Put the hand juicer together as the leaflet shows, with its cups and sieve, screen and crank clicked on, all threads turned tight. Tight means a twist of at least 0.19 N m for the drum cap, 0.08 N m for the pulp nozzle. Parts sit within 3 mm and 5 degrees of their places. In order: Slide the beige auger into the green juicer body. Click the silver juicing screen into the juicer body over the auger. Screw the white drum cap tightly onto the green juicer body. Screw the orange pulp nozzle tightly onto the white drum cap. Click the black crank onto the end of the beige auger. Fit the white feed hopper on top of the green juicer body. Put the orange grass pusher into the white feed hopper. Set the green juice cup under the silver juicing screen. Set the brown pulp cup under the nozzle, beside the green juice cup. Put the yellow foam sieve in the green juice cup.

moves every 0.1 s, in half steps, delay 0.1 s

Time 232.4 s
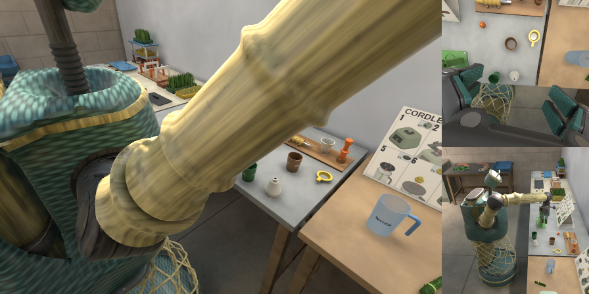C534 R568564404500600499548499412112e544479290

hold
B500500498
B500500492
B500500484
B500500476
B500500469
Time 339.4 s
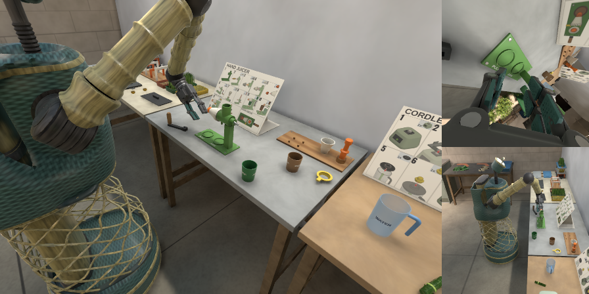C534 R479619492554567449576436495046e480499441

R497510504506470540500e556522426
R497508505507468538500e556526426
R496508507507466538500
R496508511507462538503
R495510515509460536500
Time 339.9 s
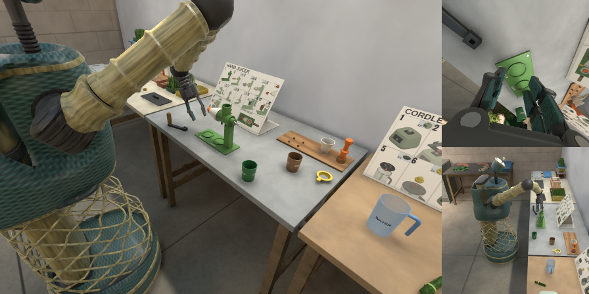C534 R478621494537587467593468519048e495505422

R496508518509458535500e547546440
R494510521510458533500e546552446
R493512525510456531500e540552455
R492512529512454531500e537556458
R492514531514454529500e537560460
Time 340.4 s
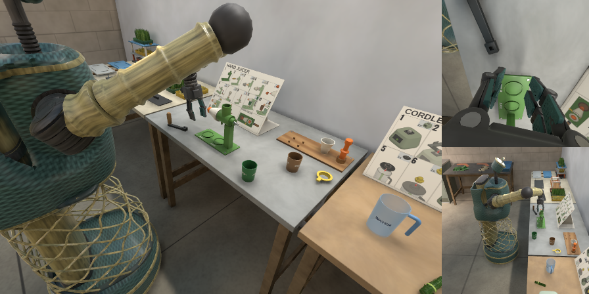C534 R476624500517598486584493555049e507517408

R494520527515456526500e533560468
R496528522513464519500e527552477
R495532515510476512500e521544488
R496522507
R500508502
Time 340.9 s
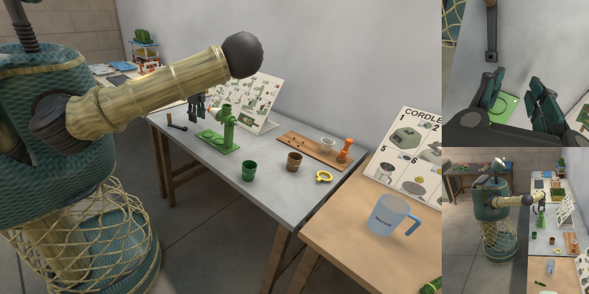C534 R474631506500600499563500578049e515531401

R500500500502500500500
hold
R498498500
R485494495503494496500
R469488490504488493500
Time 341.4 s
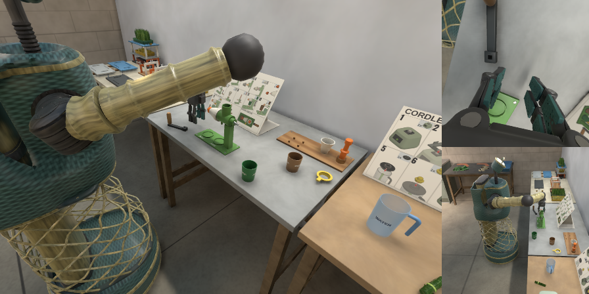C534 R474631506500600501562499578049e516532400

R453482482503482495500e492482498
R441480478500478498500e494488499
R444488474497482504500e496494499
R454500474495488505500
R473516482495494505500
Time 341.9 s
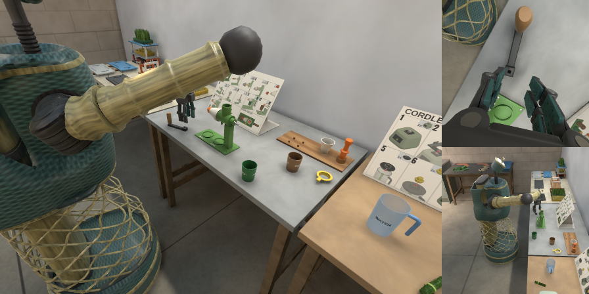C534 R461628500502600502549498587049e514528400

R487524491497498504500
R496518497
hold
hold
hold
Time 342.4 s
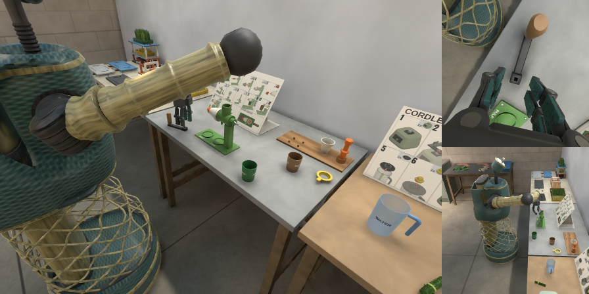C534 R458631498500600500547500588049e514530401

hold
hold
R498514500500498500500e505514503
R500528500e509522508
R500538502e508522512
R500540502e505520513
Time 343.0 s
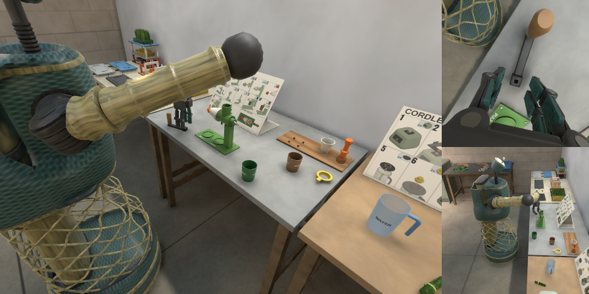C534 R458635498500600500546500589049e515532402

R498536502e506520511
R500530500
R500516500
R500504500
hold
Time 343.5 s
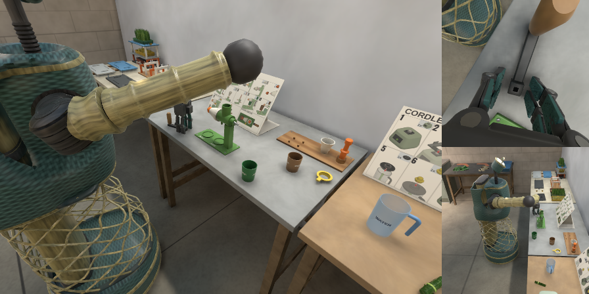C534 R458642498500600500546500589049e516536405

R500502500500500500460
R500502500500500500460
R500502502502500500460
R502504502502498500475
hold
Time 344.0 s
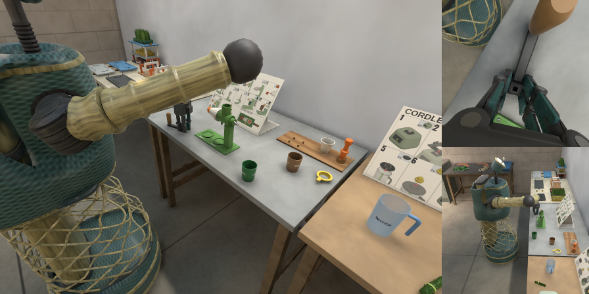C534 R458642498500600499546501589024e516536405

hold
R504478501502504502500
R508454502503508505500
R512428500504514509500e500482451
R516416499505518515500e503488435
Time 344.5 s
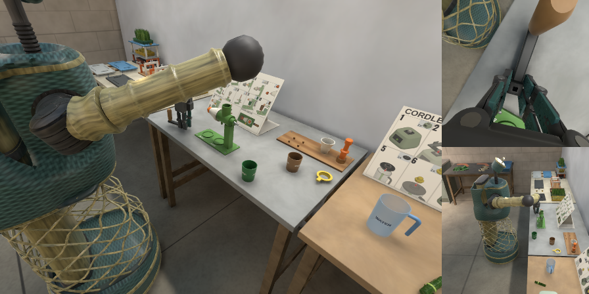C534 R459636498498600501549500587023e516534402

R520408500507522518500e502490429
R522406500504524519500e499490434
R522406500504526521500e496490440
R524404501502528523500e497492442
R524400501501528525500e496492448
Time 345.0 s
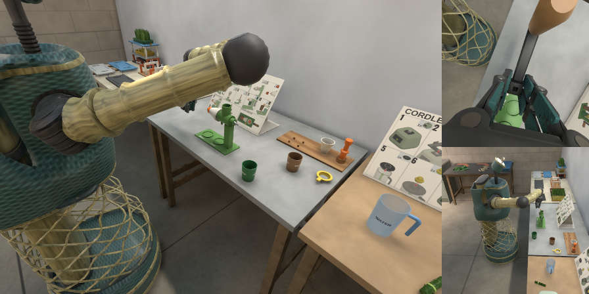C534 R465610498481598508567507574023e516530384

R524400501501528525500e495494454
R527398499499530526500e492490458
R529398498496530528500e493492462
R534402493494532529500e493494464
R535408489492534531500e495500464
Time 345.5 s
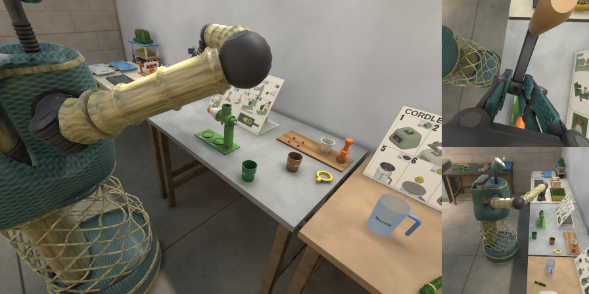C534 R473583498461591515581526552023e514528372

R538418481489538533500
R542432476485538534500
R545444470483540535500
R546456466481540535500
R547468458479540534500e495516452
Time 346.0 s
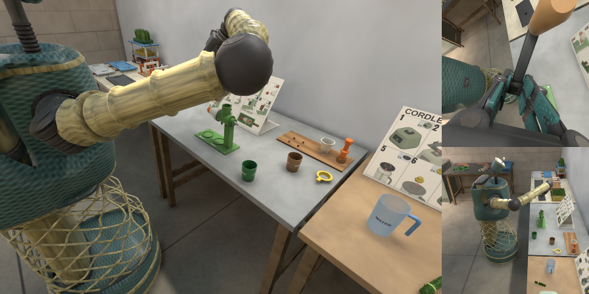C534 R484563492442578522581556515023e512528360

R548478455476540536500e496522448
R551492449474540536500e495524446
R554502444472538537500e493526445
R555514440470538537500e491528443
R556524436466538538500e491532443
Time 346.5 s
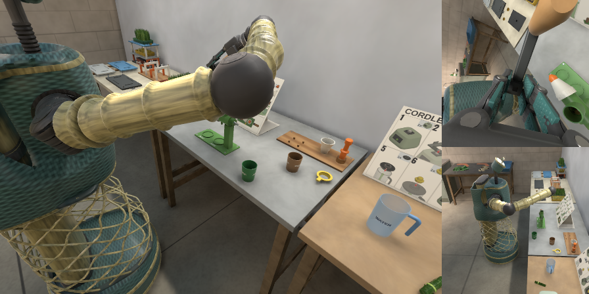C534 R498560478427562530555579472023e511533346

R554532433465536540500
R557538432465536540500
R554542433463534540500
R552546435463532540500
R551550439465530540500
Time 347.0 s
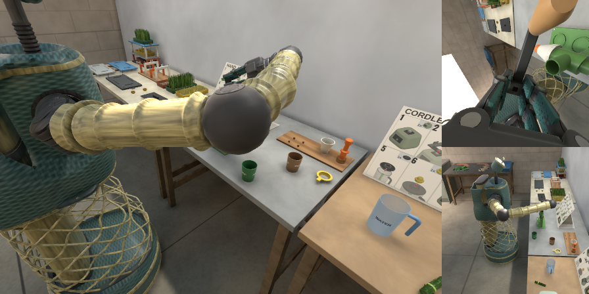C534 R514570459419544539508574433023e508542330

R549554440465530542500e490540459
R544558444467530544500
R541562449469528543500
R533566458473528542500
R527572467476528540500
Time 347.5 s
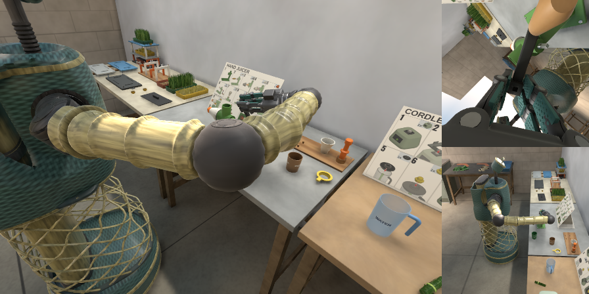C534 R527586444418525551462544418023e505552319

R519578475480528539500
R511582484484528538500
R506582493487528536500e489544473
R500578498489526534500
R493560507493518527500
